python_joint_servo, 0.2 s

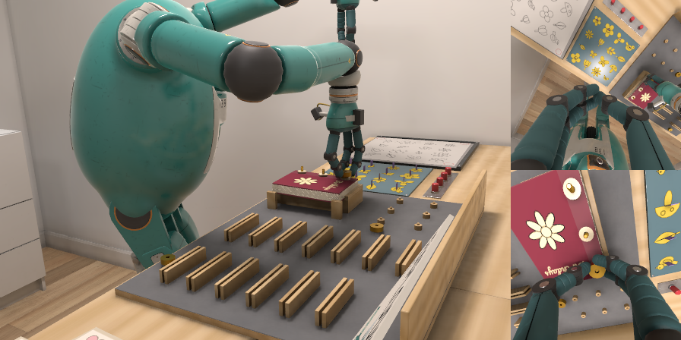R joints 58 67 -50 114 79 -92 12, 409 -259 85, 0 0 -100, 71 70 0, 8, tips 0 -15 144, 12 3 144, -12 17 146. L joints 113 31 -66 74 -77 103 -21, 468 -17 337, 1 0 -100, -1 -100 0, 0, tips 0 5 144, 12 -4 147, -12 -4 147. Torso joints 479. Base. Camera 208 -1293 375, 1 97 -26, 100 -2 -5
right.servo_j([1.008, 1.165, -0.872, 1.991, 1.372, -1.599, 0.209])
right.gripper.move(0.008)
right.move_thumb(0.000, -0.015, 0.144)
right.move_index(0.012, 0.003, 0.144)
right.move_middle(-0.012, 0.017, 0.146)
left.servo_j([1.972, 0.539, -1.160, 1.288, -1.339, 1.806, -0.366])
left.gripper.move(0.000)
left.move_thumb(0.000, 0.005, 0.144)
left.move_index(0.012, -0.004, 0.147)
left.move_middle(-0.012, -0.004, 0.147)
torso.move(0.479)
base.move(0.000, 0.000, 0.000)

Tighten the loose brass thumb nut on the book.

right.servo_j([0.987, 1.149, -0.842, 1.982, 1.352, -1.627, 0.648])
right.gripper.move(0.000)
right.move_thumb(0.000, 0.007, 0.132)
right.move_index(0.012, -0.007, 0.139)
right.move_middle(-0.012, -0.008, 0.135)
left.servo_j([1.972, 0.536, -1.161, 1.284, -1.340, 1.806, -0.368])
left.move_thumb(0.000, 0.003, 0.144)
left.move_index(0.012, -0.001, 0.145)
left.move_middle(-0.012, -0.001, 0.146)
